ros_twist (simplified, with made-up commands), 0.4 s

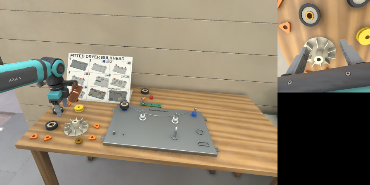R 467 72 96, 1 -1 -100, 88 47 0, 70. Camera 29 -547 595, 78 36 -50, 44 -90 4

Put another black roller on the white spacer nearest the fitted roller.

twist: {linear: {x: -0.088, y: 0.079, z: -0.082}, angular: {x: 0.00, y: 0.00, z: 0.00}}
gripper: {position: 0.070}
